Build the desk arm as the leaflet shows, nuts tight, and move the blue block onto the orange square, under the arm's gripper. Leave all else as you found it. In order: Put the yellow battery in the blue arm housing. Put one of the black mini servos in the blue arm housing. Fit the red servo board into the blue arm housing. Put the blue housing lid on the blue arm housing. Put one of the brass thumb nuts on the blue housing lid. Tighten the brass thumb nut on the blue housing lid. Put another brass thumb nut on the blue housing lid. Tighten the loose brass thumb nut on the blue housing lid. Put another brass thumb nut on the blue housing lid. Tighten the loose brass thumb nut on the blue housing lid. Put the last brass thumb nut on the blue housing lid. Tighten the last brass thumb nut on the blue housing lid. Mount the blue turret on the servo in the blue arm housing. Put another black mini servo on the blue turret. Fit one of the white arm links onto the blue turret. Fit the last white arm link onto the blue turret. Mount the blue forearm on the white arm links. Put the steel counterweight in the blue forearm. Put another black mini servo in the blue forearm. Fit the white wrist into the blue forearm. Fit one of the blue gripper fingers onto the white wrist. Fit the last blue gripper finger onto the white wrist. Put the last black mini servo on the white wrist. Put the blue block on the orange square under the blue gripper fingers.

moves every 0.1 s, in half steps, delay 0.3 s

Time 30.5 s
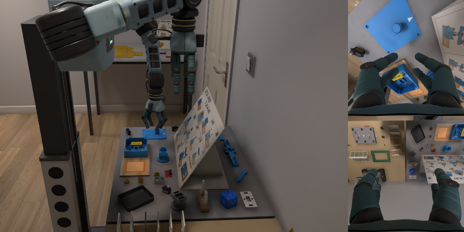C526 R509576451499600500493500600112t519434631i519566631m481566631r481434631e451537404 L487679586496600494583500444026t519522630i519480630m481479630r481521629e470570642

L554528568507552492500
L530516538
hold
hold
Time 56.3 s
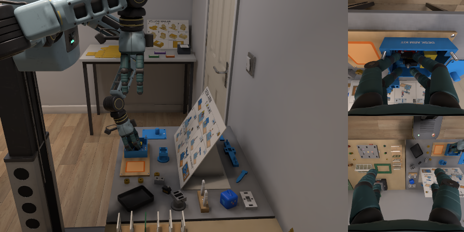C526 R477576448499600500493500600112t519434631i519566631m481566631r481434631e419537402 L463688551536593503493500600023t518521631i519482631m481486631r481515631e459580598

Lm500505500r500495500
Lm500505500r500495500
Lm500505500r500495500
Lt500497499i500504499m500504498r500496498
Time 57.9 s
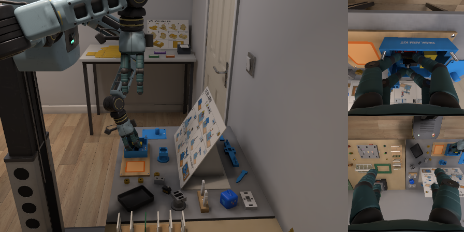C526 R477576448499600500493500600112t519434631i519566631m481566631r481434631e419537402 L463688551536593503493500600019t518518630i519483630m481495630r481506630e459580598

L494500502t500487495i500520491m500519489r500481489
L492500501t500486495i500521491m500520489r500480489
hold
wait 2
L498500502
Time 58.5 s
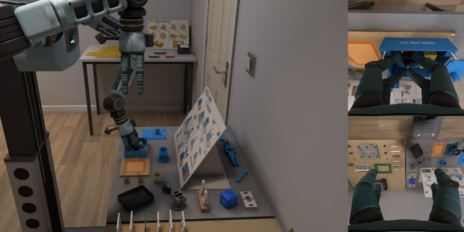C526 R477576448499600500493500600112t519434631i519566631m481566631r481434631e419537402 L463688551536593503493500600018t518518630i519484630m481495630r481506630e459580598

hold
hold
hold
hold
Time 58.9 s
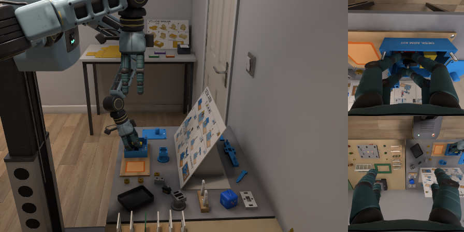C526 R477576449499600500493500600112t519434631i519566631m481566631r481434631e419537402 L463688551536593503493500600018t518518630i519484630m481495630r481506630e459580598

hold
Lm500519489
Lm500518489r500481489
Lt500491497i500515494m500513493r500487493
Lt500497499i500505498m500502498r500498498
Lt500501500i500499500m500496500r500504500
Lt500503500i500497500m500494500r500506500
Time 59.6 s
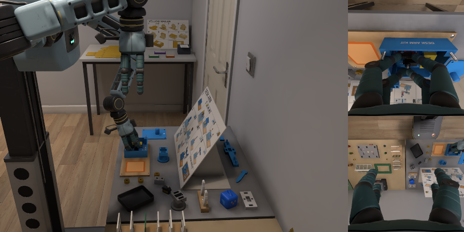C526 R477576448499600500493500600112t519434631i519566631m481566631r481434631e419537402 L463688551536593503493500600018t518518630i519483630m481495630r481506630e459580598

Lt500505500i500495500m500491500r500509500
Lt500508501i500492501m500484501r500515501
Lt500505501i500491501r500513501
Lt500499501i500491501
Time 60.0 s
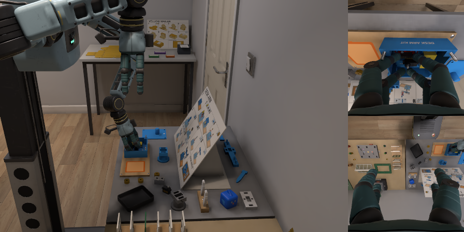C526 R477576449499600500493500600112t519434631i519566631m481566631r481434631e419537402 L463688551536593503493500600024t518521630i519481630m481489630r481511630e459580598

L498498500t500497500i500491501
L496490500i500491501
L494480500
L494468498i500492501
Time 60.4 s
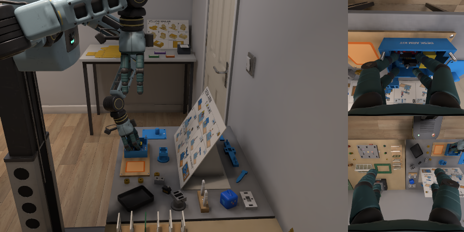C526 R477576449499600500493500600112t519434631i519566631m481566631r481434631e419537402 L463688551536593503493500600031t518524631i519477631m481477631r481523631e459580598

L496464500m500501500r500499500
L498472502
Li500503500
L498494502i500507500
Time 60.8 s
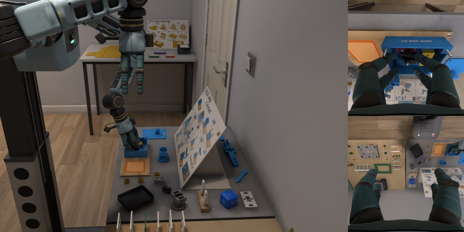C526 R477576448499600500493500600112t519434631i519566631m481566631r481434631e419537402 L462684551536593503493500600037t518523631i519470631m481476631r481524631e460578599

Li500508500
hold
hold
L502512502
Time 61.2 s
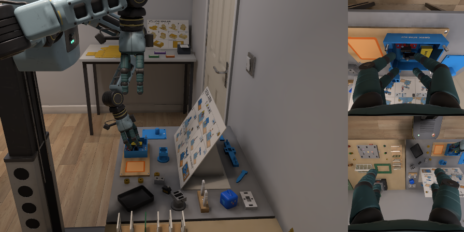C526 R477576449499600500493500600112t519434631i519566631m481566631r481434631e419537402 L462682551536593503493500600034t518523631i519473632m481477631r481523631e460576600

L506524502
L506530502
L504530502
hold
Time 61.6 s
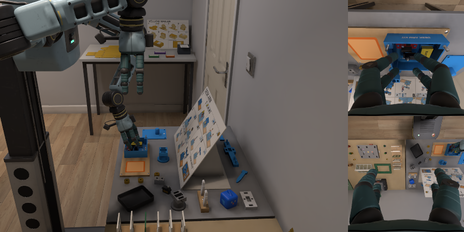C526 R477576448499600500493500600112t519434631i519566631m481566631r481434631e419537402 L462683551536593503493500600030t518523631i519477632m481477631r481523631e460577600

hold
L498504502
hold
Li500499499
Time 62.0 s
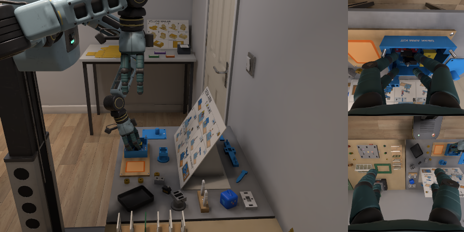C526 R477576448499600500493500600112t519434631i519566631m481566631r481434631e419537402 L463688551536593503493500600030t518523631i519477632m481477631r481523631e459579598

hold
Lt500495500i500505500m500505500r500495500
L500502502i500504500
L500504502t500495500i500504500m500505500r500495500
Lt500495500i500505500m500505500r500495500
Lt501500500i500500501m500505500r500495500
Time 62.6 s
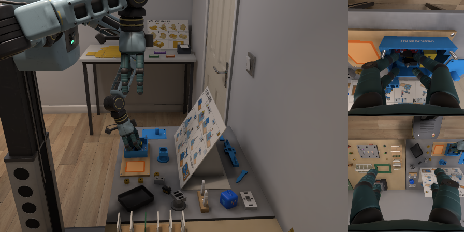C526 R477576448499600500493500600112t519434631i519566631m481566631r481434631e419537402 L463688551536593503493500600023t518520631i519480631m481480631r481520631e459580598

L498502502m500505500r500495500
Lt500501499i500500499m500505500r500495500
Li500500499m500505500r500495500
Lm500505500r500495500
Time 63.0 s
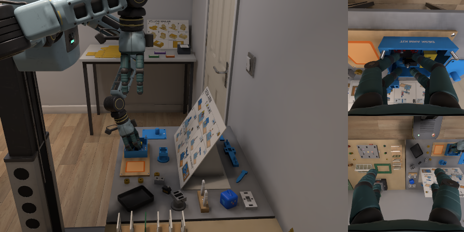C526 R477576449499600500493500600112t519434631i519566631m481566631r481434631e419537402 L464688551536593503493500600022t519519631i519480632m481485631r481515631e459580598

Lm500505500r500495500
Lm500505500r500495500
Lt500501500m500505500r500495500
Lt500497499i500505499m500504498r500496498
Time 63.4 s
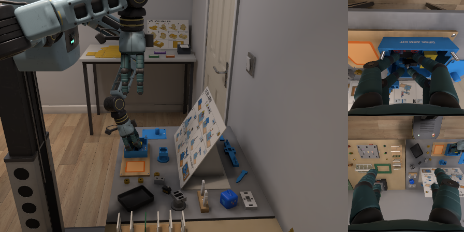C526 R477576448499600500493500600112t519434631i519566631m481566631r481434631e419537402 L463689551536593503493500600023t518520631i519480631m481490631r481510631e459580598

Lt500493498i500511497m500510495r500491495
Li500511497r500491495
hold
hold
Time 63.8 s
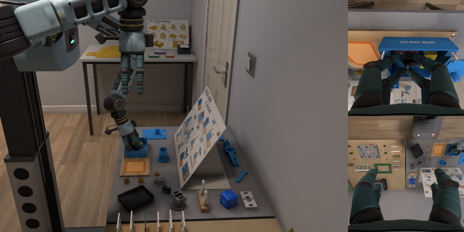C526 R477576448499600500493500600112t519434631i519566631m481566631r481434631e419537402 L463689551536593503493500600020t518518630i519482631m481494631r481506631e459580598

L498498502
L496498502
hold
L494498502
L492498499
L490498499t500494498i500511496m500510495r500491495
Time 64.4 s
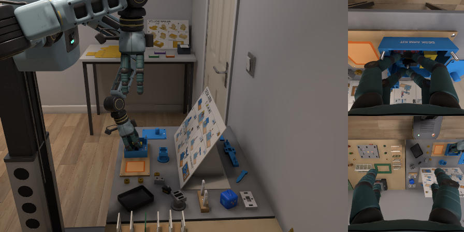C526 R477576449499600500493500600112t519434631i519566631m481566631r481434631e419537402 L463688551536593503493500600019t518518630i519482631m481494631r481506630e459580598

Lt500493498i500512496m500511495r500489495
L492500501t500491497i500514494m500513493r500487493
Lt500490497i500516494m500515492r500485493
Lt500488496i500519492m500517490r500483491
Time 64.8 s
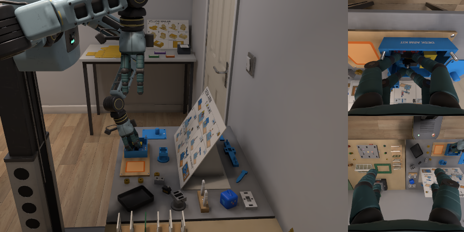C526 R477576449499600500493500600112t519434631i519566631m481566631r481434631e419537402 L463688551536593503493500600019t518518630i519482631m481494630r481506630e459580598

Lt501487495i500521491m500519489r500481489
Lt501486495i500522491m500520489r500480489
hold
hold
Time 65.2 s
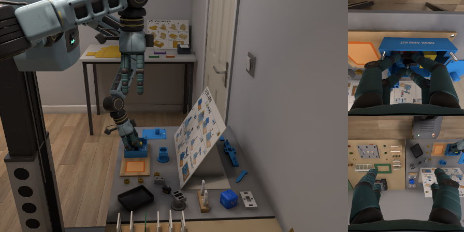C526 R477576448499600500493500600112t519434631i519566631m481566631r481434631e419537402 L463688551536593503493500600018t518517630i519483631m481495630r481505630e459580598

L498500502500500500500
hold
hold
hold
hold
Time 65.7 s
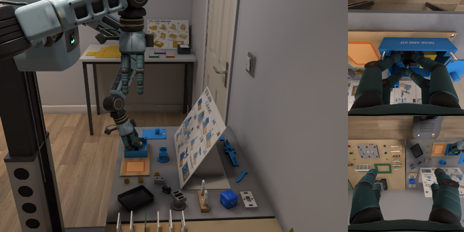C526 R477576449499600500493500600112t519434631i519566631m481566631r481434631e419537402 L463688551536593503493500600018t519517630i519483631m481495630r481505630e459580598

hold
Lr500481489
Lm500519489r500482489
Lt500491497i500516494m500513493r500488493
Lt500497499i500505498m500502498r500498498
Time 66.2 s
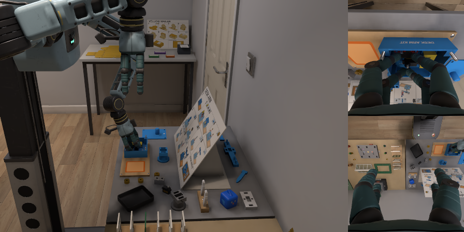C526 R477576449499600500493500600112t519434631i519566631m481566631r481434631e419537402 L463688551536593503493500600018t519517630i519483631m481495630r481505630e459580598

Lt500501500i500499500m500496500r500504500
Lt500503500i500496500m500494500r500506500
Lt500505500i500495500m500491500r500508500
Lt500508500i500492500m500484501r500515501
Lt500505501i500492500r500513501
Lt500500501i500492501
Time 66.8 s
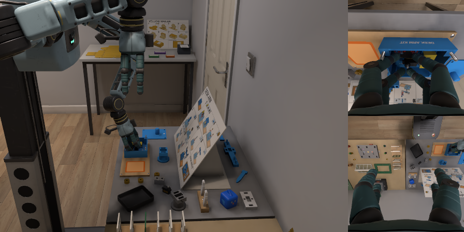C526 R477576449499600500493500600112t519434631i519566631m481566631r481434631e419537402 L463688551536593503493500600023t519520630i519480631m481491630r481510630e459580598

L498496500i500492500m500496500
L496488498i500492501
L494478498i500492501
L494468498i500492501
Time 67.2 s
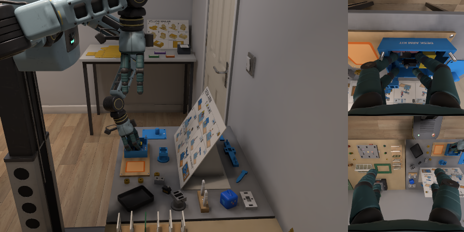C526 R477576449499600500493500600112t519434631i519566631m481566631r481434631e419537402 L463688551536593503493500600031t519524631i519477630m481476631r481523631e459580598

L496464500m500501500r500499500
L498472502i500497501
Li500503500
Li500508500
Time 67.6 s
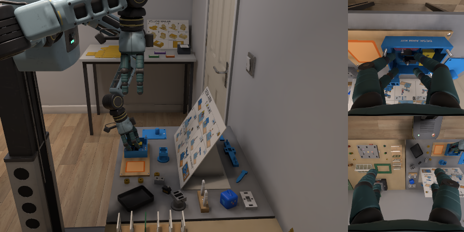C526 R477576448499600500493500600112t519434631i519566631m481566631r481434631e419537402 L462684551536593503493500600037t519523631i519469631m481476631r481524631e460578599

hold
hold
hold
L492492505499500512500t500494500i500506500m500505500r500495500
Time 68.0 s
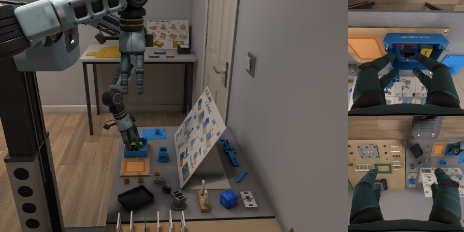C526 R477576449499600500493500600112t519434631i519566631m481566631r481434631e419537402 L462682551536593503493500600033t519523631i519474631m481477631r481523631e460576599

L483486509499500522500
L473486512498500532500t500494500i500506500m500505500
L467490516497500538500t500498500i500502500m500501500r500499500
L463496516497500540500t500495498i500508497m500508498r500493498
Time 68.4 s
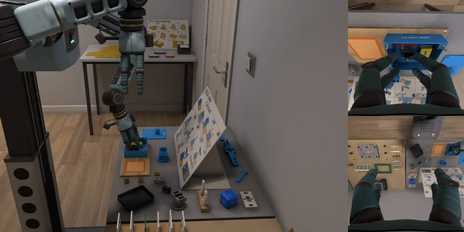C526 R477576448499600500493500600112t519434631i519566631m481566631r481434631e419537402 L461682551532595503493499600023t519519631i519479631m481480631r481520631e461575600

L463500516497500542500t500499500i500502500m500502500r500498500
L465508516495500542500t500495498i500507498m500506498r500494498
L469516514495500538500t500502501i500499501m500499501r500501501
L477526510496500528500
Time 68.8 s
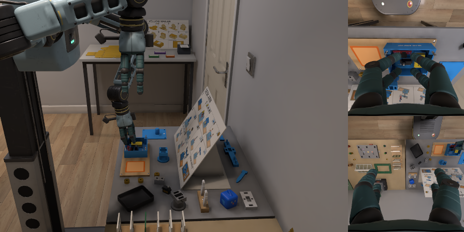C526 R477576449499600500493500600112t519434631i519566631m481566631r481434631e419537402 L456681553512599502493499600013t519514630i519485630m481485630r481515630e462570603

L485532507
L492526503
hold
hold
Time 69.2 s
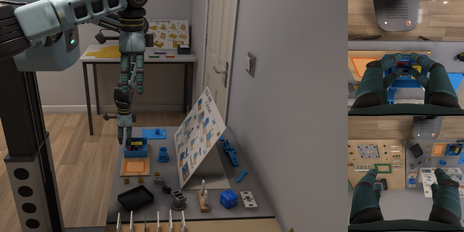C526 R477576449499600500493500600112t519434631i519566631m481566631r481434631e419537402 L452683555496600500493500600014t519516631i519485631m481485631r481515631e462569603

hold
hold
hold
L498504504
L498508504
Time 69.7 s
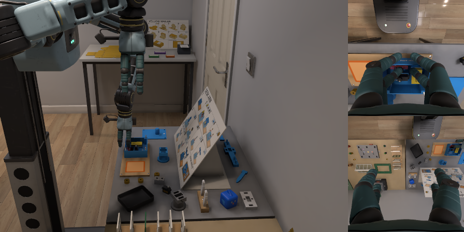C526 R477576449499600500493500600112t519434631i519566631m481566631r481434631e419537402 L451686555495600500493500600015t519516631i519484631m481484631r481516631e462571602

L496512504
L496512502
L494510502
L494508502
L494506502
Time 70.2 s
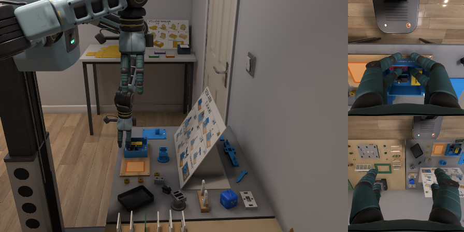C526 R477576449499600500493500600112t519434631i519566631m481566631r481434631e419537402 L451688555494600500493500600015t519516631i519484631m481484631r481516631e462572602

L496506502
L496506502
hold
L498504502
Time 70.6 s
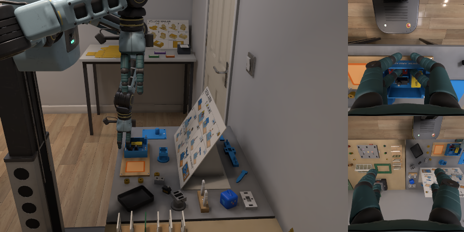C526 R477576449499600500493500600112t519434631i519566631m481566631r481434631e419537402 L451689555494600500493500600015t519516631i519484631m481484631r481516631e461573602

hold
L498500502
Lm500498501
hold
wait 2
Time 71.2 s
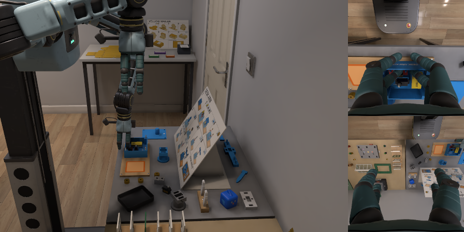C526 R477576449499600500493500600112t519434631i519566631m481566631r481434631e419537402 L450689555495600500493500600015t519516631i519484631m481485631r481516631e461574602

hold
L498498502m500498501
hold
L496498502
L496498502m500498500
L496496502m500499500
L496494502
L498492502m500501500
L498488500
L502474500
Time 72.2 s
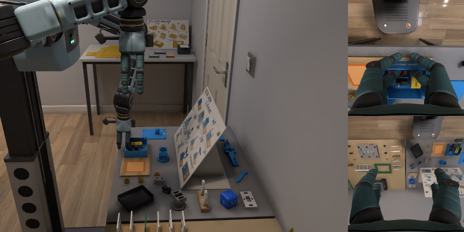C526 R477576448499600500493500600112t519434631i519566631m481566631r481434631e419537402 L450689555495600500493500600015t519516631i519484631m481483632r481516631e461573602

L504464502
L504466502
hold
hold
